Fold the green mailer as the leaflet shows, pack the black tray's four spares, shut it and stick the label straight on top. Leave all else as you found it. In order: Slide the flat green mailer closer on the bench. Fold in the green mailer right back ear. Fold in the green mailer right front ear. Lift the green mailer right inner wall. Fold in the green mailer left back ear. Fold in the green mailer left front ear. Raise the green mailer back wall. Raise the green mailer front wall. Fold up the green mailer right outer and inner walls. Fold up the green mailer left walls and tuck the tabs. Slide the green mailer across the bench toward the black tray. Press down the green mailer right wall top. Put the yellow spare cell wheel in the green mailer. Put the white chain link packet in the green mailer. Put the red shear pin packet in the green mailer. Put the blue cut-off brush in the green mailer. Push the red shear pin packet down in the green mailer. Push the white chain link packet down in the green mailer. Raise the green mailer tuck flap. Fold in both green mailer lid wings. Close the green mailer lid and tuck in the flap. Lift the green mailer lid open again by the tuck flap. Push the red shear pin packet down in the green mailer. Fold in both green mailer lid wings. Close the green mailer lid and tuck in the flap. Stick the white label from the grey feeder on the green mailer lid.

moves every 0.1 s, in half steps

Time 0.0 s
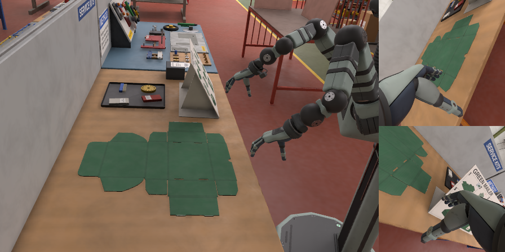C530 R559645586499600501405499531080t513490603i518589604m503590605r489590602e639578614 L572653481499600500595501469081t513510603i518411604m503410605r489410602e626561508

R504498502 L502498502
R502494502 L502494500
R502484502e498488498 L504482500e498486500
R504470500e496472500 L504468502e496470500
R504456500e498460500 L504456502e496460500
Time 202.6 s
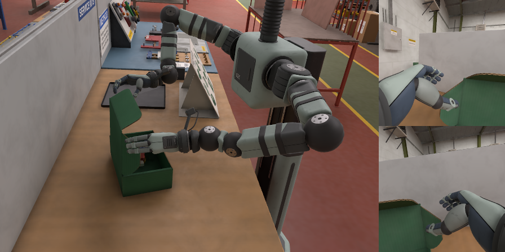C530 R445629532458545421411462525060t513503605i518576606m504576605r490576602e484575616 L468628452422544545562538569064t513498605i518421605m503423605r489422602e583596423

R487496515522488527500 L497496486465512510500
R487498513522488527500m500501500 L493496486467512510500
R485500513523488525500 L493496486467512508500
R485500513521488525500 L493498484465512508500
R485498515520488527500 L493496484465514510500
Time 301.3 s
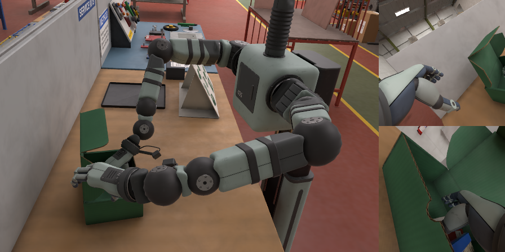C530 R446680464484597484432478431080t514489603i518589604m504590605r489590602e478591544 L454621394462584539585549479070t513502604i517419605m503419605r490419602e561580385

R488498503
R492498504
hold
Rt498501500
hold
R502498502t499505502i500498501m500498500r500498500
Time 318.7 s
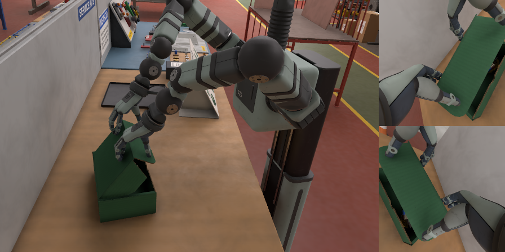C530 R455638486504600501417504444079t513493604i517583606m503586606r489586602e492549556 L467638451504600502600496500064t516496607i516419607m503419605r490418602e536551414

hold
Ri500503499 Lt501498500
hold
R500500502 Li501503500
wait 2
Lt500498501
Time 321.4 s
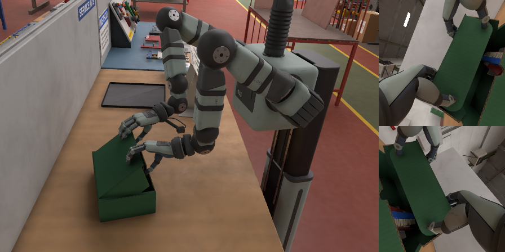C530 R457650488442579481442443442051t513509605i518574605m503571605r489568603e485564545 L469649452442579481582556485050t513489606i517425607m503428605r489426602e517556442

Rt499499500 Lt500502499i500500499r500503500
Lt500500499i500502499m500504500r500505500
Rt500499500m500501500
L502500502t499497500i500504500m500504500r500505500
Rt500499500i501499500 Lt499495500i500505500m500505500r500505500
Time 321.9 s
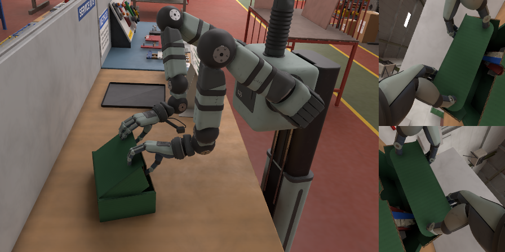C530 R457650487442579481442443442052t513508605i517574605m503572605r489567603e485563544 L469649452442579482581556486048t513489605i517426606m503432605r489431602e517556443

L504500502
Lr500503500
Ri500499500 Lt500498500i501502500
Lt500499500m501502500
L504502500500500502500t500500499i500501500
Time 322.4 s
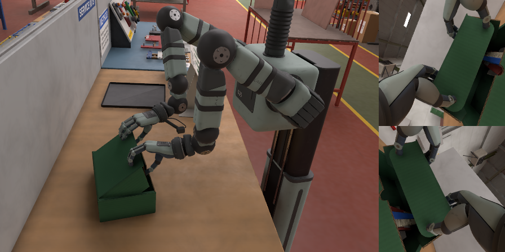C530 R457650487442579481442443441053t513507605i518573605m503572605r489567603e485563544 L470649452442579482581556486047t513489605i518427606m503433606r490436602e517556443

R506506500498500508500 L504508502498500508500i500501500
R506516504495500516500 L506516504493500514500t500501500m500502499
R506520506495500518500 L508520506493500518500e474548573
R508522502495500518500 L508522504493502518500e477550543
R510520501497500514500 L508520502495502514500
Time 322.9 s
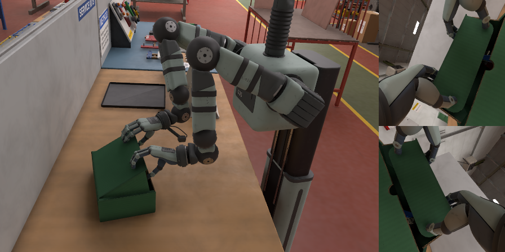C530 R458654488433571478449435444054t513506605i518573605m503572605r489567603e483572540 L471653453433571479574565483048t513491605i517427606m503434605r490436602e511565462

R510516501497500510500 L508516500495500510500
R508512502500500508500 L508514500496500508500e488522491
R506510502 L506510502e493514488
R504506500500498502500 L504506500e496508492
Le498502496
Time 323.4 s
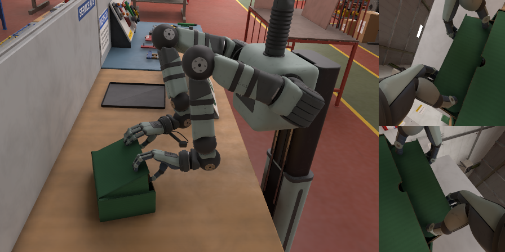C530 R459657488429566477454431444054t513506605i517573605m503572605r489567603e482577537 L472656453429566478570569481048t514491605i517427605m503434605r490436602e508571461

L502500500
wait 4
R502498498
Lt499500500
hold
hold
hold
Re507492490
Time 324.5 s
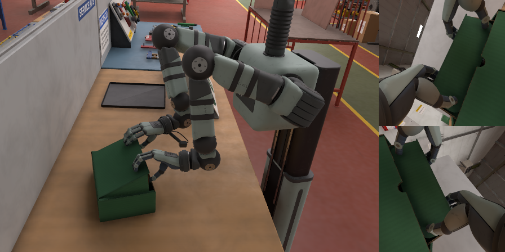C530 R459657488429566477454431444054t513506605i517573605m503572605r489567603e482577537 L472656453429567477570569481049t514492605i517427605m503434605r490436602e508571461

Re511486483
R502500498e511484479
R502500498500500498500e513486479
R504498502505498488500t500499500i500502500m500502500r500503500e515470491 L502500500505502488500m500501500e506480496
R506498504509496477500t500494500i500506500m500507500r500510500 L506500500510504475500t500501500i500499500m500499500e516456499
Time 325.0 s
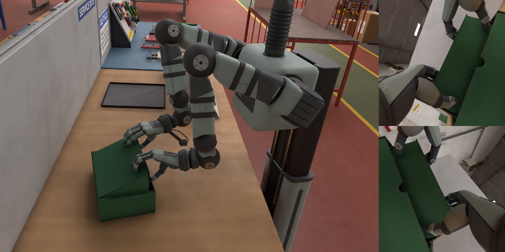C530 R459657488434571478450436442056t513505605i517574605m503573605r489569603e485571534 L472656453433571480574565482050t514492605i517427605m503433605r490436602e509569461

R506498504510494469500t500491500i500509500m500510500r500515500 L508498498510506471500r500499500e523448511
R508498506510494467500t500491500 L506498498505504478500t500501500i500499500m500499500r500498500e519466517
R506498504507496478500i500504500r500507499 L504498498i500499500m500499500
Rt500499500m500502500 Lt499502500i500498500m500498500r500497500
R502500500502500498500 Lt499506500i500494500m500492500r500492500
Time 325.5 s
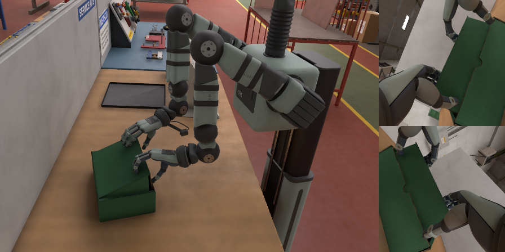C530 R461657489449584480442449436075t513496605i518583605m503583605r489583602e493559529 L473656453442580484581555482056t514495605i517423605m503430605r489433602e513562464

L500500500t499509500i500491500m500485500r500486500
L502498500500500500500t499508500i500492500r500485500
Li500497500m500493500
L502498500i500501500m500499500
Li500502500
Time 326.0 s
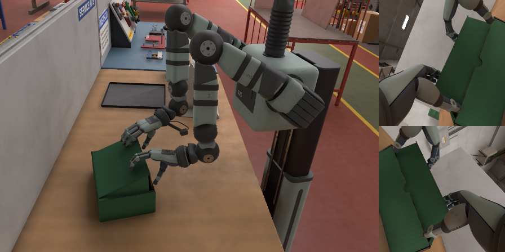C530 R461657489449584481441450436074t513496605i518583605m503583605r489584602e493559530 L473656453442580484581555482076t513504605i517416606m503416605r489417602e513562465

L502500500
R504504500500500498500 L506508502i500501500e495506488
R506510502500498494500 L510518503e489516481
R508514502502498492500 L508522502
R508518500502498492500e496508496 L508522500
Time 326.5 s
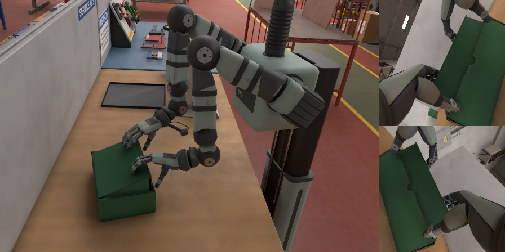C530 R461659490452586481440452435075t513496605i517584605m503583605r489584602e495558526 L474660453442580484581555482075t513504605i517416605m503417605r489417602e511565462

R506520500502500492500e490514505 L506522502
R506520502502498494500e492512502 L506524504e491522481
R506520502502498494500i501498501 L506522502i501502500e491520479
R504518500502498492500e492510504 L504520500e491520485
R502514500502498492500e489508509 L504518500
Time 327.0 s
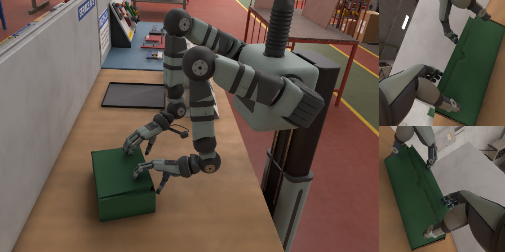C530 R463665490459589482438458434074t513496605i518583606m503583605r489584602e492561527 L475666454442580484581555482075t513504605i518417605m503417605r489417602e508571458

R502512502502500494500e489508511 L502516500
R502512500502500496500e492508508 L502512500
R502510500i500499500 L502508502
L502504500
hold
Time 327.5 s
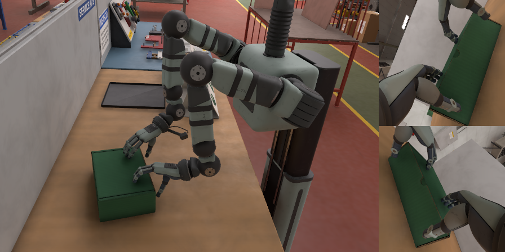C530 R463667490461591483437461433074t513496605i518583606m503583605r489584602e491563528 L476669454442580484581555482075t513504605i518417605m503417605r489417602e507574458

Ri500498500 Li500502501
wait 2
Ri501499500 Le501500486
Le500498472
Le500500468
Le500502468
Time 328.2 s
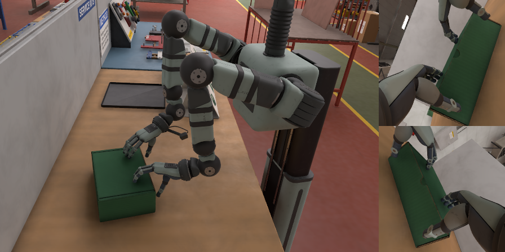C530 R463667490461591483437461433074t513496605i518583605m503583605r489584602e491563528 L476669454442580484581555482075t513504605i518417606m503417605r489417602e507574453

Li499502501e500504468
Li499502500e500506470
L502502500e500512472
Le499512476
R502488500i500498501 L502486500e505498482
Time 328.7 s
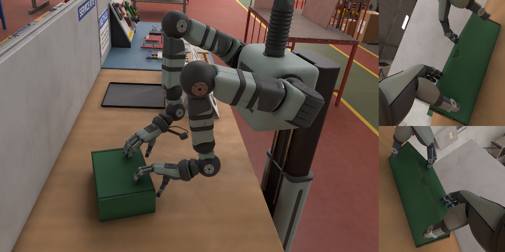C530 R463668490461591483437461433074t513496605i518583605m503583605r489584602e491563528 L476669454442580484581556482075t513504605i517417605m503417605r489417602e508576444

R502472500 L502466500
R502456500i499500500 L506452494i501500500
R504448500 L513444485
R502448500 L515448481i500499500
R502456502i500501500 L513456481i500499500
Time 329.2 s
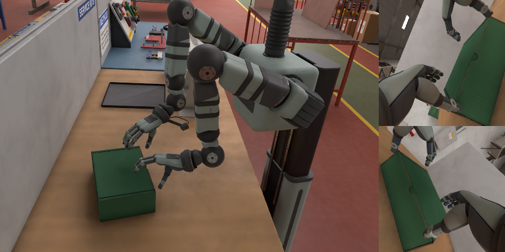C530 R463657490461591483437461433074t513496605i517582605m503583605r489584602e495553533 L477657450442580484581555482074t513504605i518418605m503417605r489417602e512564446

R502472500 L509470488
L504488496
R500498500
L500500500
hold
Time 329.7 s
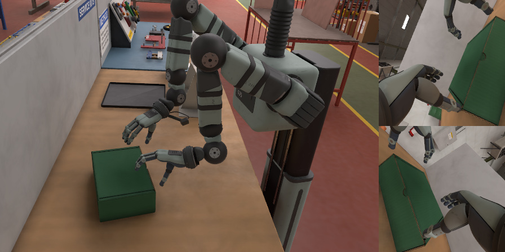C530 R463653490462591483437461433074t513496605i517583605m503583605r489584602e497550534 L478654448442580484581555482075t513504605i518417605m503417605r489417602e513561450

hold
hold
hold
R504500500 L504500504
hold
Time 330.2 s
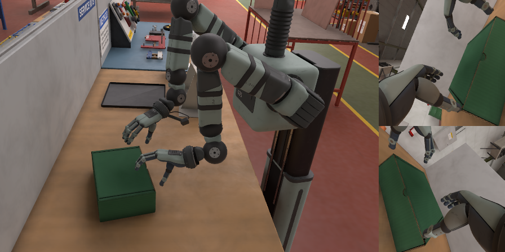C530 R463653490461591483437461433074t513496605i517583605m503583605r489584602e497550534 L478653449442580484581555482075t513504605i518417605m503417605r489417602e513560449

hold
L504498502
R502498502
hold
R502500500500498498500
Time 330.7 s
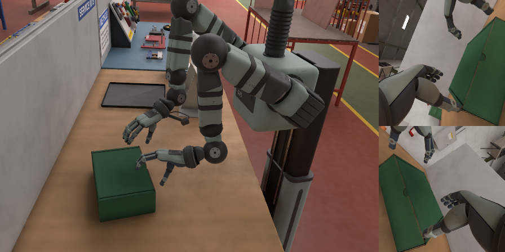C530 R463653490461591483437461433074t513496605i517583605m503583605r489584602e497550534 L478653449442580484581555482075t513504605i518417605m503417605r489417602e513560449

R506500494e489504513
R509500490500498496500e485506521
R511500489502496492500e484506529
R513500485503492490500e480510539
R515496481501492490500e475514549
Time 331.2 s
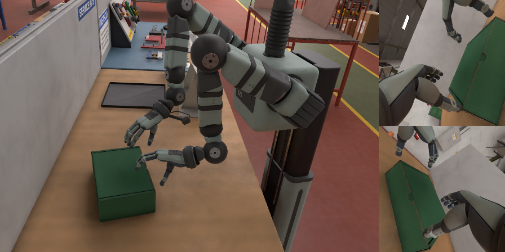C530 R465654487469593483438466429074t513496605i517583605m503583605r489584602e494551541 L478653449442580484581555482075t513504605i518417605m503417605r489417602e513560449

R513490479501490488500e472518558
R509482479501488488500e474520569
R505474480499488488500e475526575
R499466486497488490500e477530583
R492456494496486492500e481536589
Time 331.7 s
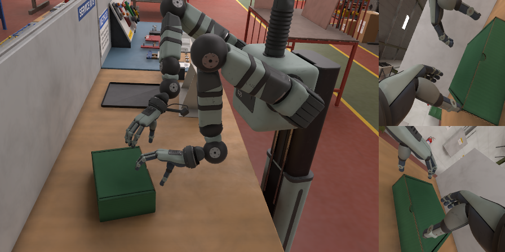C530 R467649482480596480441472424074t513496605i517583605m503583605r489584602e487557560 L478653449442580484581555482075t513504605i518417605m503417605r489417602e513560449

R484448503494486492500e488540593
R475442515494488494500e496544596
R468438528494490496500e504546598
R461434544492490500500e512550597
R458432560492492502500e522550596
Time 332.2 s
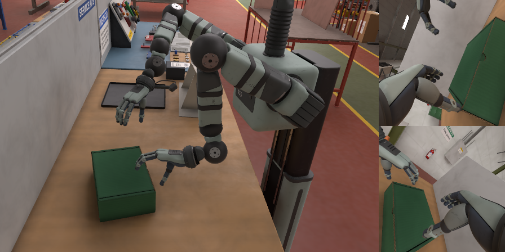C530 R459633488488596474449471419074t513496605i517583605m503583605r489584602e487569587 L478653449442580484581555482075t513504605i518417605m503417605r489417602e513560449

R457434576494494502500e531550590
R461438588494496504500e539548584
R466444596494496504500e545546579
R472448603494498506500e550542569
R478454605496500506500e554536565
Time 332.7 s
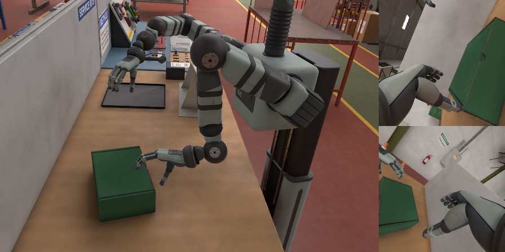C530 R447616516486593466453464419074t513496605i517583605m503583605r489584602e500581610 L478653449442580484581555482075t513504605i518417605m503417605r489417602e513560449

R486460603496500506500e553530551
R494464598498500506500e553526547
R501468590498502506500e548522535
R505474578498502506500e544518529
R508480565e535514522
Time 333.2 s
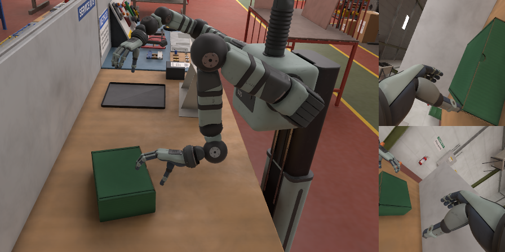C530 R446607541481591464455459421074t513496605i517583605m503583605r489584602e514588623 L478653449442580484581555482075t513504605i518417605m503417605r489417602e513560449

R507484551500502504500
R506490536
R507492518500500502500
R506496504
hold
R502498498
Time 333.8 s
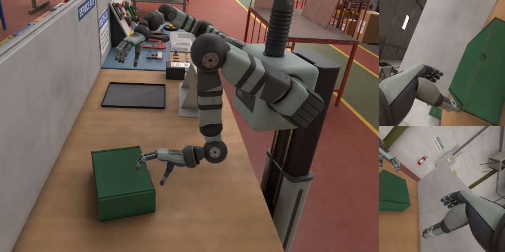C530 R447605548479591464455458421074t513496605i517583605m503583605r489584602e520590626 L478653449442580484581555482075t513504605i518417605m503417605r489417602e513560449

hold
hold
hold
R504498496
R504498494
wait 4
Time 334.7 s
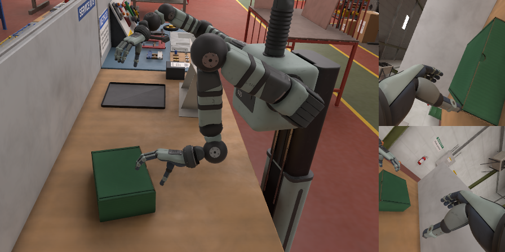C530 R447605548479591464455458421074t513496605i517583605m503583605r489584602e520590626 L478653449442580484581555482075t513504605i518417605m503417605r489417602e513560449

L500500492498496498500
L495498476494490496500
L493498457492486494500
L493500444490482491500
L492498431487478487500e523478453
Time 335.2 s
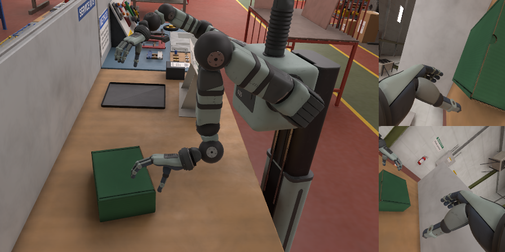C530 R447605548479591463455458421074t513496605i517583605m503583605r489584602e520590626 L476654439450582472586549489075t513504605i518417605m503417605r489417602e515558445

L495496422487474481500e531470444
L501498416491474477500e537470444
L505498418496476474500e546470439
L509498424500480468500e554472433
L512496435506488466500e560476429
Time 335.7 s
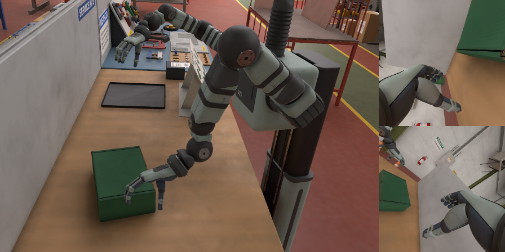C530 R447605548479591464455458421074t513496605i517583605m503583605r489584602e520590626 L477653417479589459597525506075t513504605i518417605m503417605r489417602e527550428

L515494447514496467500e568480430
L516492459520506469500e572488430
L516486475524516473500e574496432
L513480487527524480500e576504436
L512474495529532486500e574512440
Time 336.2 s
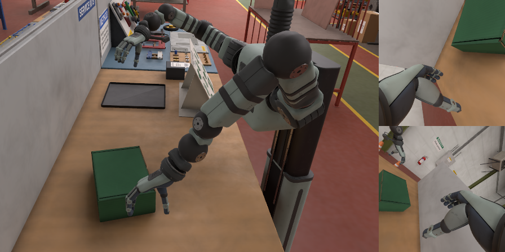C530 R447605548479591464455458421074t513496605i517583605m503583605r489584602e520590626 L480650409498597476600501499075t513504605i518417605m503417605r489417602e547547409

L510468503528538494500e571518446
L510462507526540500500e565522454
L510462509524542505500e559526459
L510462509521540511500e552528465
L512464507517536515500e544528471
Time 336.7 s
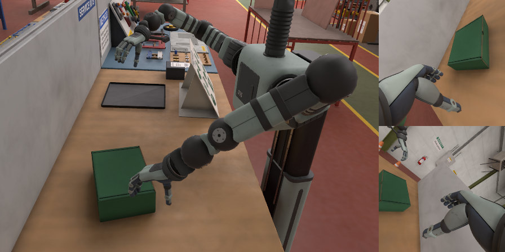C530 R447605547479591464455458421074t513496605i517583605m503583605r489584602e520590626 L482639412491600503591509459075t513504605i518417605m503417605r489417602e565553396

L510466507513532515500e535524476
L510474505509526513500
L508482502507518510500
L506488502504510506500
hold
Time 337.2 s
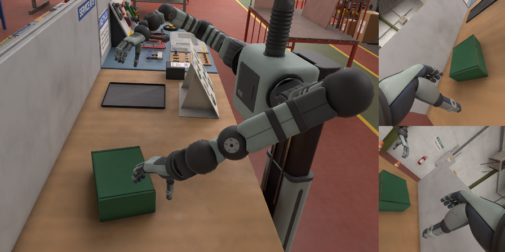C530 R447605547479591464455458421074t513496605i517583605m503583605r489584602e520590626 L484634413483598512580520444075t513504605i518417605m503417605r489417602e572558392

hold
L502500500500500500500
hold
R502498500 L502498500
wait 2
L502498498
hold
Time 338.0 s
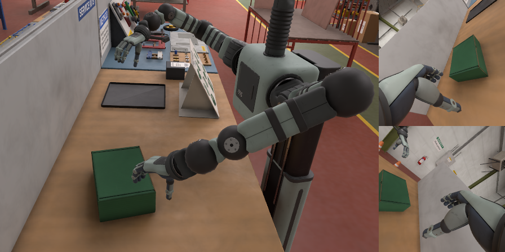C530 R447605547479591464455458421074t513496605i517583605m503583605r489584602e520590626 L483634412483598512580520444075t513504605i518417605m503417605r489417602e572557392

hold
hold
B498497499
B495492498
B491485497
B487478495
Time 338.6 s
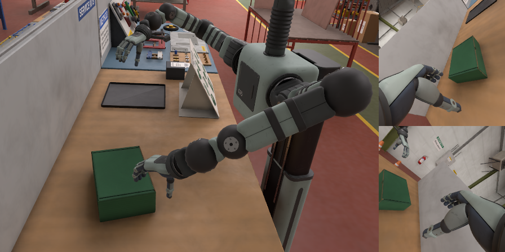C530 R448605551479591464454458421074t513496605i517583605m503583605r489584602e521590630 L484634415483598512580521444075t513504605i518417605m503417605r489417602e573557396

B483471493
B479465491
B475459490
B473455489
B470451488
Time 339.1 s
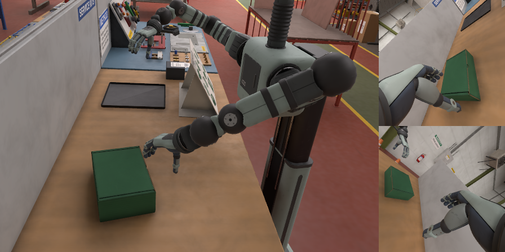C530 R457605579477591465452458423074t513496605i517583605m503583605r489584602e532590654 L487634442484598512578520441075t513504605i518417605m503417605r489417602e576557419

B468448488
B466445487
B465442486
B464441485
B464440486
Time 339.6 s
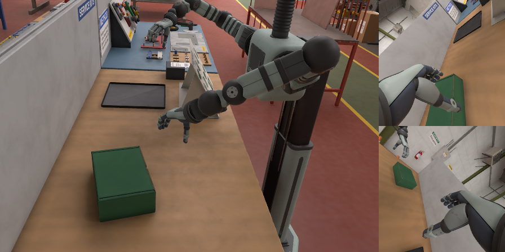C530 R471605620476591466448458426074t513496605i517583605m503583605r489584602e550590691 L495634482484598513575520437075t513504605i518417605m503417605r489417602e581557454

B464441486
B465442486
B466444486
B468448487
B470451488
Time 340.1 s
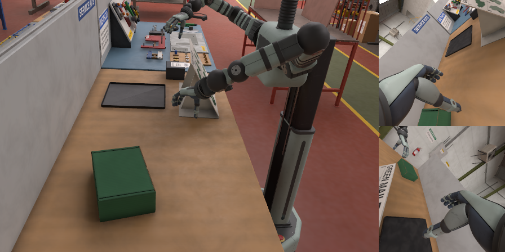C530 R486605658474591467444458428074t513496605i517583605m503583605r489584602e571590728 L503634519485598514572520433075t513504605i518417605m503417605r489417602e589557489

B473455489
B475459490
B479465492
B483471493
B486477495
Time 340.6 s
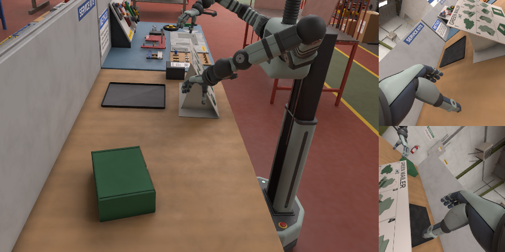C530 R500605689473591468441458431074t513496605i517583605m503583605r489584602e585590752 L512633550486598514569520430075t513504605i518417605m503417605r489417602e595558513

B490484496
B494491498
hold
hold
hold
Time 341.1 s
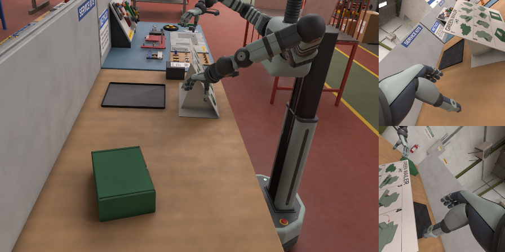C530 R503605694472591468441458431074t513496605i517583605m503583605r489584602e589590757 L513634555486598514568520430075t513504605i518417605m503417605r489417602e597558518

hold
hold
hold
Rt500499500
Rt500498499i501502500m501501500r500490500
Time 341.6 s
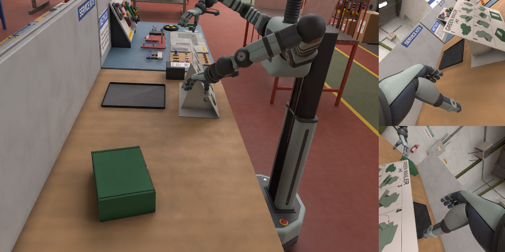C530 R503605695472591468441458431075t513496605i517583605m503583605r489584602e589590758 L514634555486598514568520430075t513504605i518417605m503417605r489417602e597557518

Rt500496499i502504499m501504500r501468492
Rt500495499i502505499m502506500r502455472
Rt500495499r502463460
Rm501503500r502482466
hold
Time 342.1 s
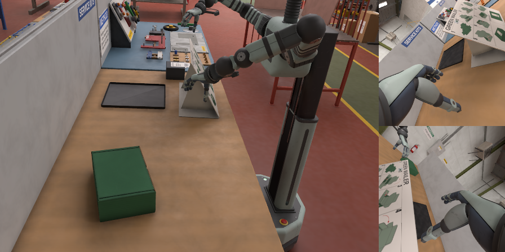C530 R503605694472591468441458431080t513490603i520589604m505589605r491534564e589590758 L513634555486598515568520430075t513504605i518417605m503417605r489417602e597557518

hold
R513502523492508506500r500501496
R525506546483518511500t500504501i500496501m500496500
R533506558477522515500t500507501i500493501m500492500
R534506562475524515500t500510501i500491501m500490500r500500499
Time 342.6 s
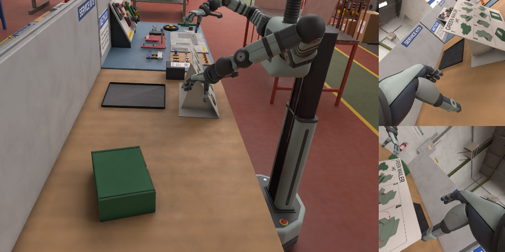C530 R507606703462585462437447443079t513493604i519585605m505586605r492534556e603595760 L513634555486598515568520430075t513504605i518417605m503417605r489417602e597557518

R532508562477524515500t500510500i500490500m500489500
R530510562477524515500t500511500i500490500m500489500
R530514560475524515500t500511500i500490500m500489500
R532520560475524517500t500511500i501490500m500489500
R531540558477524515500t500511500i501490500m500490500
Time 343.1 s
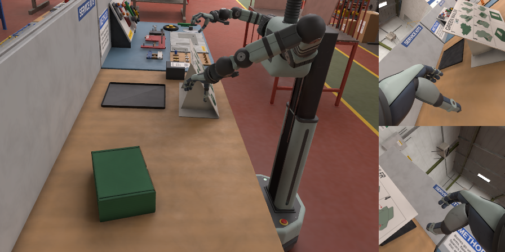C530 R514609718444570457436430470050t513508605i519570606m505570605r492534556e628604756 L513634555486598515568520430075t513504605i518417605m503417605r489417602e597558518

R527562554479522513500t500510499i500497499m500496499r500500499
R520582541483516511500t500499500i500499500m500499500r500499500
R512594527490510507500t500499500i500498500m500498500r500499500
R509602519492508506500t500502500i500498500m500498500r500500501
R507602514494506504500t501519496i499491498m500492497r500501498
